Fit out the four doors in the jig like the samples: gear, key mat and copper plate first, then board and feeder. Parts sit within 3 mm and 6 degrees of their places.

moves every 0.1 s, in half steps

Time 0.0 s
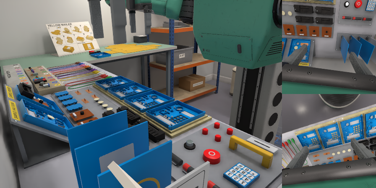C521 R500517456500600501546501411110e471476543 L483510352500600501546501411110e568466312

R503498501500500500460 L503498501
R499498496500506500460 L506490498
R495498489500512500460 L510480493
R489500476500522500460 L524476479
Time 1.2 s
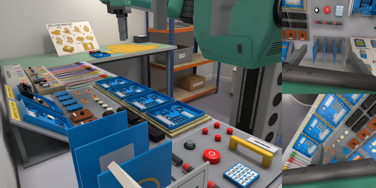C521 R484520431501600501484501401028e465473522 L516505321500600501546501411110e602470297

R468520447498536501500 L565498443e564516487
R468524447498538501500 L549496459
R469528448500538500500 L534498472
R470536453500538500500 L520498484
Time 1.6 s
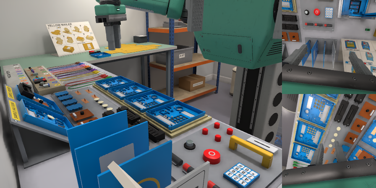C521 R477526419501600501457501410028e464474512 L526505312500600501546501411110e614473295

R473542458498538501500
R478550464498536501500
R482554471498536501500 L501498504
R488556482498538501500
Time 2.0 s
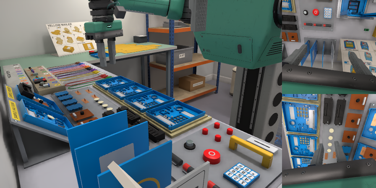C521 R473538411500600501433501426028e462479504 L526505311500600501546501411110e615473295

R493550490498538501500
R498538497500532500500
R500526500500524500500
R501516502500516500500
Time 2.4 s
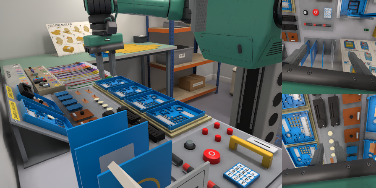C521 R472546410500600501418501442028e462483502 L526505311500600501546501411110e615473295

hold
hold
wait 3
R501496504 L502496506
hold
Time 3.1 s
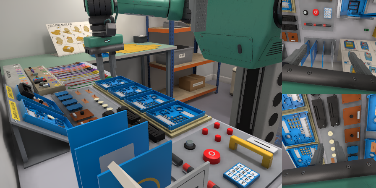C521 R472546410500600501418501443028e462483502 L526505312500600501546501411110e615473295

hold
hold
R498510504
R493528505498500501500e498512501
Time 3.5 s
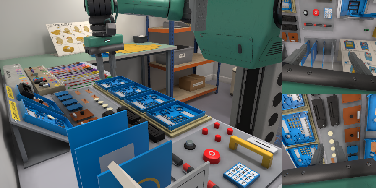C521 R472547410500600501418501443028e462483502 L526505312500600501546501411110e615473295

R493550505e497522499
R496564505e497530492
R499572503
R499570503
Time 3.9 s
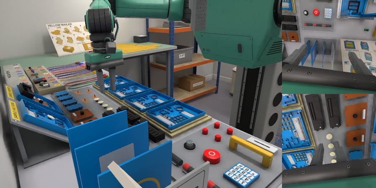C521 R471560410500600500418500443028e461489502 L526505312500600501546501411110e615473295

R499556503
R501536502498502501500
R501516502
hold
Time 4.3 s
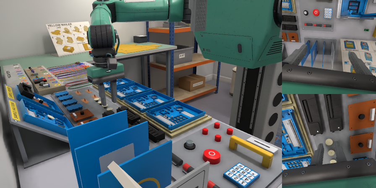C521 R471569410500600500417500444028e461494501 L526505312500600501546501411110e615473295

hold
R501512502502500499500
R503526501
R503526501
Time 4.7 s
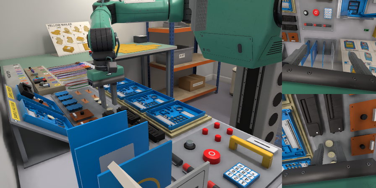C521 R471571410500600500417500444028e461496500 L526505312500600501546501411110e615473295

R501516502501500502500
hold
hold
R499498503500500500482
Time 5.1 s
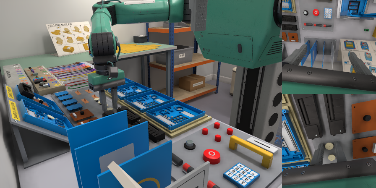C521 R471574410500600501417500444028e461497499 L526505312500600501546501411110e615473295

hold
hold
R502500503
R502498503
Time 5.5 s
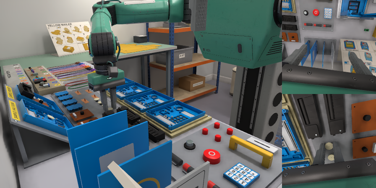C521 R471574410500600501417500444020e461497499 L526505312500600501546501411110e615473295

R501488502
R503474501
R514460500
R532452497
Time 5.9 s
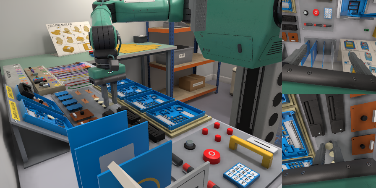C521 R473568410500600501417500444020e461494500 L526505312500600501546501411110e615473295

R559462491
R582480485e501486470
R592492482e503490459
R595496483
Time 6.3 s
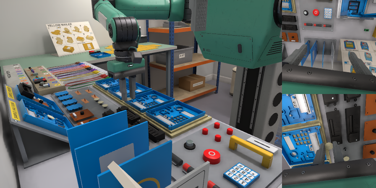C521 R490565406499600501417500444020e461491494 L526505312500600501546501411110e615473295

R596498485
R594496484
R594500484499500498500
R591504484
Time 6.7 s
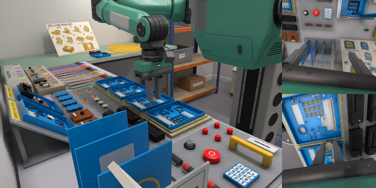C521 R511564402499600501417500444020e463491481 L526505312500600501546501411110e615474295

R580510486
R564516490
R540522494
R519522499
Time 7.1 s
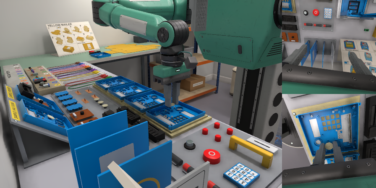C521 R522568400499600501417500444020e466494471 L526505312500600501546501411110e615474295

R507512503
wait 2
R501498502
R501500502
R499506503
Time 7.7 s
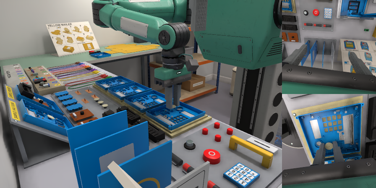C521 R523570400500600501417500444020e466495471 L526505312500600501546501411110e615474295

R499512506
R499512506
R499512503
hold
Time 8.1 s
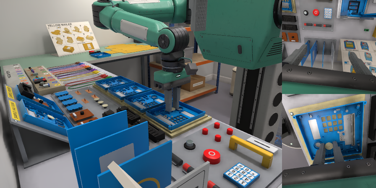C521 R523573400500600501417500444020e466497471 L526505312500600501546501411110e615474295

hold
hold
R502498503500500500510
R502498503500500500507
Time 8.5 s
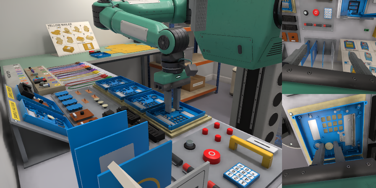C521 R523573401500600501417500444030e466497471 L526505312500600501546501411110e615474295

hold
hold
R499492503
R499480503
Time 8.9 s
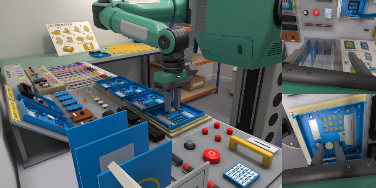C521 R523572401500600501417500444027e466497471 L526505312500600501546501411110e615474295

R489470505
R467466513
R442472521
R420484528e483482567
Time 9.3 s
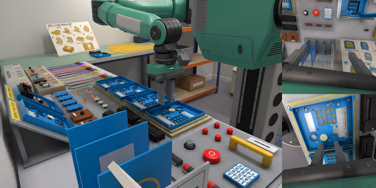C521 R516566403500600501417500444027e464493478 L526505312500600501546501411110e615474295

R408494529
R405496531
R405498531
R403498533
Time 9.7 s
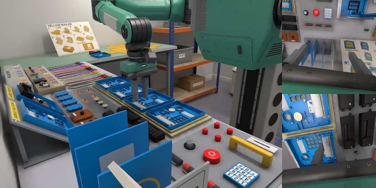C521 R495565409500600501417501444027e461491493 L526505312500600501546501411110e615474295

R405500531
R403500533
R414502530e500498542
R425504525
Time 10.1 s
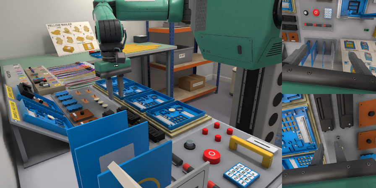C521 R474566415500600501417501444027e461492505 L526505312500600501546501411110e615474295

R443510520
R466518514
R483514507
hold
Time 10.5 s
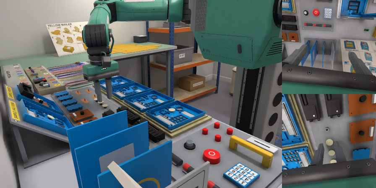C521 R465569418500600501417501444027e461493508 L526505312500600501546501411110e615473295

hold
hold
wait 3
R502500499
hold
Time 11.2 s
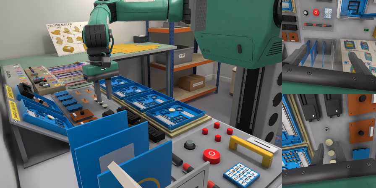C521 R465569418500600501417501444027e461493508 L526505312500600501546501411110e615473295

R501498502
hold
R501500504
R502514503
R502526503
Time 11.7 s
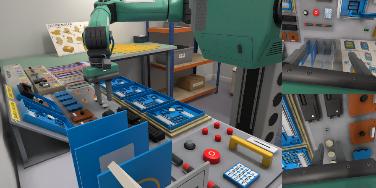C521 R466571418500600501417501444027e461494508 L526505312500600501546501411110e615473295

R499526503
R499516503
R501506502
hold
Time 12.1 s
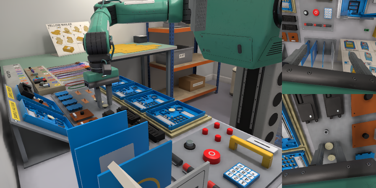C521 R465575418500600501417501444027e461496508 L526505312500600501546501411110e615473295

hold
R501498502500500500483
hold
hold
hold
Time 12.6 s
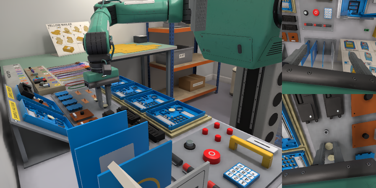C521 R465575418500600501417501444020e461496507 L526505312500600501546501411110e615473295

R501492502
R501478502
R513462505
R532452512
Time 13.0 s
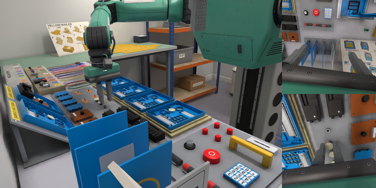C521 R467569418500600501417501444020e461494508 L526505312500600501546501411110e615473295

R559458518
R587474525e501482509
R605490529e501488502
R609498532
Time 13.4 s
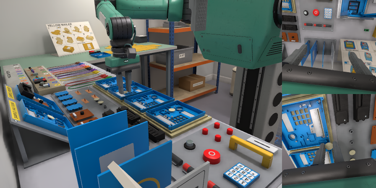C521 R487564424500600501417500444020e461490511 L526505312500600501546501411110e615473295

R600504528
R585512524
R564520519500498500500
R537526511
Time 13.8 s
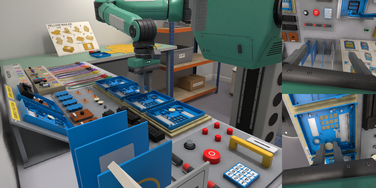C521 R503568428499600501418500443020e461492508 L526505312500600501546501411110e615473295

R515522507
R505510504
hold
hold
R501504502
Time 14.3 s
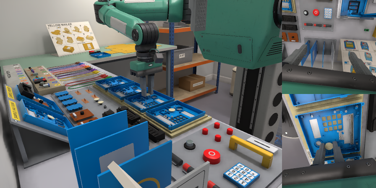C521 R504570428500600501418500443020e461494508 L526505312500600501546501411110e615473295

R501510502500502500500
R502512503
R502512503
R501506502
